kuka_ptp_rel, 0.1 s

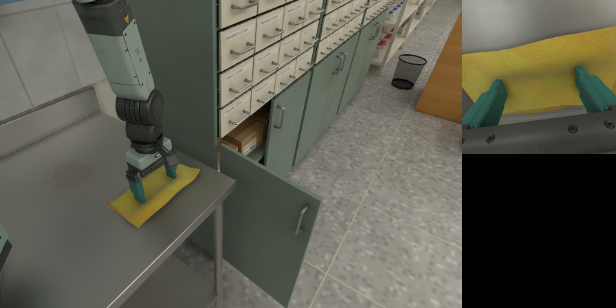R joints 62 57 9 112 -35 14 -67, 248 -376 878, 0 0 -100, -71 70 0, 94. Camera -292 -459 1407, 76 -14 -63, -17 -99 2

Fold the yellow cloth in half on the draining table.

PTP_REL {A1 -0.10, A2 0.27, A3 -0.12, A4 -0.13, A5 -0.04, A6 -0.16, A7 0.06}
